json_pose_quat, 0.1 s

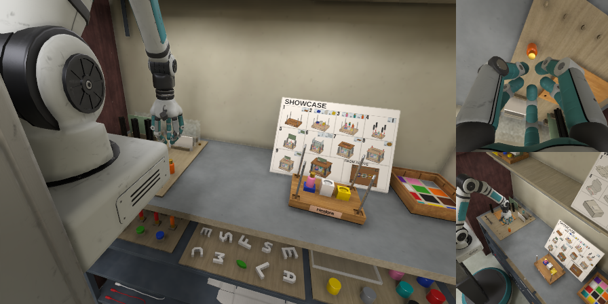R 504 89 157, 0 0 -100, 49 87 0, 26, tips 0 -21 146, 20 -7 146, 12 17 146, -12 17 146, -20 -7 146. Base. Camera -138 -282 486, 87 20 -46, 25 -97 6
{"arm": {"position": [0.504, 0.089, 0.157], "rotation": [0.001, -0.251, -0.968, 0.001], "gripper": 0.026, "thumb": [0.000, -0.021, 0.146], "index": [0.020, -0.007, 0.146], "middle": [0.012, 0.017, 0.146], "ring": [-0.012, 0.017, 0.146], "little": [-0.020, -0.007, 0.146]}, "base": [0.000, 0.000, 0.000]}

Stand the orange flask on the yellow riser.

{"arm": {"position": [0.504, 0.089, 0.127], "gripper": 0.032, "thumb": [0.000, -0.024, 0.146], "index": [0.023, -0.007, 0.146], "middle": [0.014, 0.020, 0.146], "ring": [-0.014, 0.019, 0.146], "little": [-0.023, -0.007, 0.146]}}
